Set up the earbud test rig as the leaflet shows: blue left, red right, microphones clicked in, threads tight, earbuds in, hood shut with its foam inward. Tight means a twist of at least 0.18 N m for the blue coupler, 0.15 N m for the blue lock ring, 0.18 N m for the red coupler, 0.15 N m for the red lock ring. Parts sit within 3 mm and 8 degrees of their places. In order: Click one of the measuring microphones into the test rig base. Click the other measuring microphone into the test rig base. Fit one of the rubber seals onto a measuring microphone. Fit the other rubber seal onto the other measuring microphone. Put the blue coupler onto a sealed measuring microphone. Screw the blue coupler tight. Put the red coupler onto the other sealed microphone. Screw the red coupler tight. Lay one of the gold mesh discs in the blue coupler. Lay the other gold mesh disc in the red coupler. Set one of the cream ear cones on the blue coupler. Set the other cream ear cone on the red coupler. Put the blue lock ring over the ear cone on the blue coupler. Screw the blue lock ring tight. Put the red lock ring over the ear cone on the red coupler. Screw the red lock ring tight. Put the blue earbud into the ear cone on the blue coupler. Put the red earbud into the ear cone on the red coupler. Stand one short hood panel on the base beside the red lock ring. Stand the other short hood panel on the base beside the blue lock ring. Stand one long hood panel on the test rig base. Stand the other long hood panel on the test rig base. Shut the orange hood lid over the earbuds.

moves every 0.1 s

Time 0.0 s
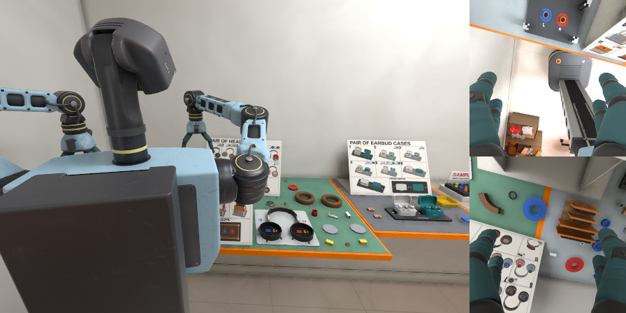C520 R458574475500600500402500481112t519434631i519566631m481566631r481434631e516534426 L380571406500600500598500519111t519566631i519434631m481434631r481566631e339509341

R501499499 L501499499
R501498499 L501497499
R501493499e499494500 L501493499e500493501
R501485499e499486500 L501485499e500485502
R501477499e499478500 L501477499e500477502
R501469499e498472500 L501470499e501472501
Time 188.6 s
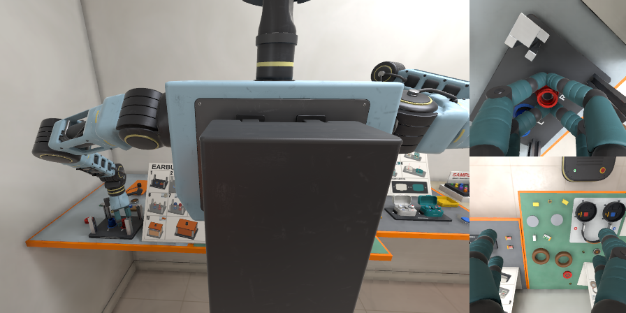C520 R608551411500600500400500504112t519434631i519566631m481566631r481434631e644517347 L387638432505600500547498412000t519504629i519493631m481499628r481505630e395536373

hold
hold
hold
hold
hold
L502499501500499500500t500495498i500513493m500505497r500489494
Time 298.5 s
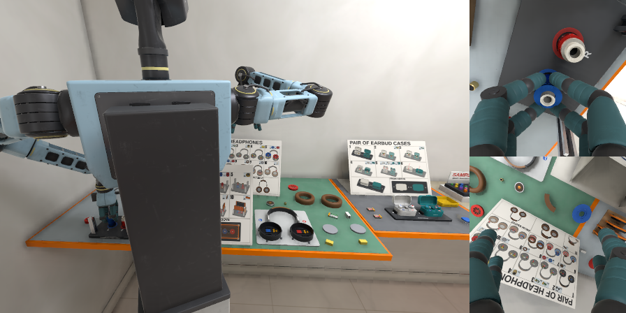C520 R510551482500600500407500463112t519434631i519566631m481566631r481434631e569518437 L372635433496600501528502404002t520509629i519490630m481492629r481509629e333533388

L501498499496573501500i501515492m501513493r501488494
L500497499497569501500i501515492m501513493r501488494e503487513
L500497499497551501500i501514493m501513493r501488494
Li501514493m501513493r501488494
L500497499499512500500i501514493m501513493r501488494
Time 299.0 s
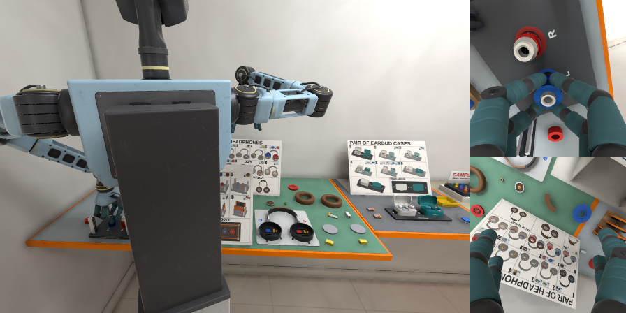C520 R511551482500600500407500463112t519434631i519566631m481566631r481434631e569517437 L373635433495600500456498410002t519510629i519491629m481492629r481509629e334530393

Li501514493m501513493r501488494
Li501514493m501513493r501488494
Li501514493m501513493r501488494
Li501514493m501513493r502488495
Li502514493m502513493r502488495
Lt499496499i501507497m501507497r501494498
Lt500499500i500499500m500499500r500500499
L500498498501499501500t500502500i500498500m500498500r500502500
L500498499501498501500t500503500i500497500m500497500r500503500
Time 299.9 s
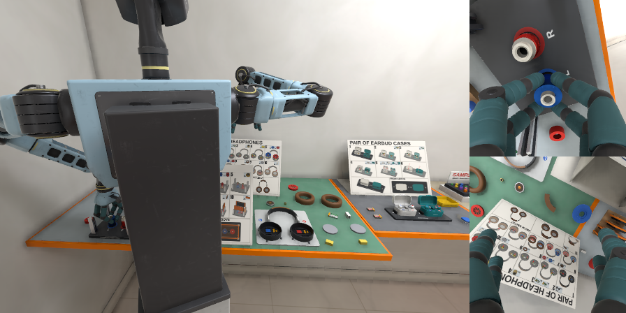C520 R511551482500600500407500463112t519434631i519566631m481566631r481434631e569517437 L373634433495600500455498411007t519511630i519488630m481489630r481511630e333529393

L500498499501486500500
L500499499502466500500r500501499
L500500499502446500500
L500500498503434500500t500500499m500500499
L500500499504429500500i500501499
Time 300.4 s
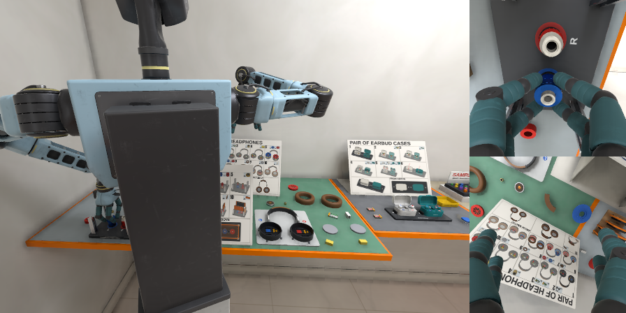C520 R510551482500600500407500463112t519434631i519566631m481566631r481434631e569517437 L372634433495600500510500400011t519514630i519486630m481487630r481513629e333532390

L500499499504428500500
L500499499504427500500
L500500499504427499500m500502500e499509491
L500500499504427499500t500499500
L500500499504427500500
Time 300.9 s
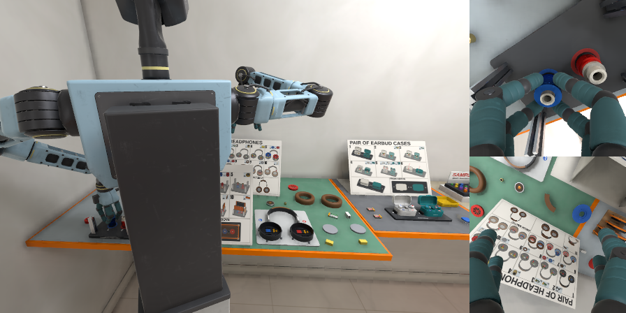C520 R510551482500600500407500463112t519434631i519566631m481566631r481434631e569517437 L373634433495600500588504453009t519513629i519488629m481487630r481513629e333536386

L500500499504427500500i500500501r500499500
L499500499504427500500m500502499
L500500499504427500500
L500500499504427500500m500502499e501507494
L500500499504427500500m500502499
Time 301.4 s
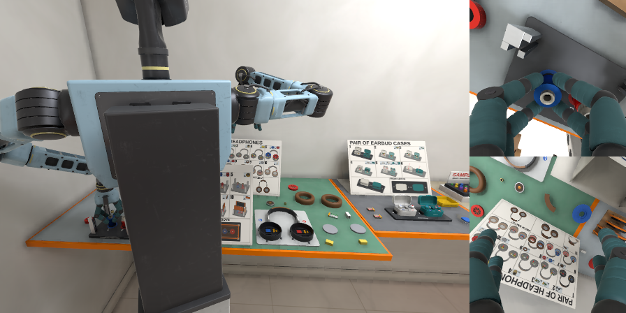C520 R511551482500600500407500463112t519434631i519566631m481566631r481434631e569517437 L373634433495600500587504549009t519513629i519487630m481487630r481513629e333540383

L500500499504427500500
L500500499504427500500
L500500499504427500500m500502499
L500500499504427500500
L500500499504427500500i500499499e501507494
